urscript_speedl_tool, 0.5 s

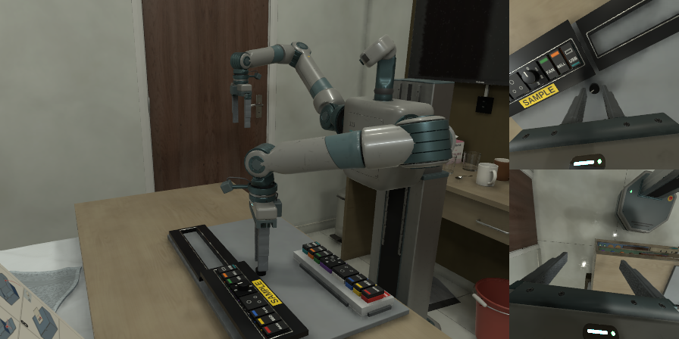R -57 290 1709, 0 100 0, 40 0 -92, 128. L 19 495 876, -1 100 0, -14 0 99, 37. Base. Camera 545, 0 28 96, 100 -1 0

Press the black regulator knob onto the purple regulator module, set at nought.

speedl(in_tool([0.000, 0.000, 0.000, 0.00, 0.00, 0.00]), a=5) # right
rq_move(0) # right
speedl(in_tool([0.000, 0.000, 0.033, 0.00, 0.00, 0.02]), a=5) # left
rq_move(181) # left
set_base([0.000, 0.000, 0.000])
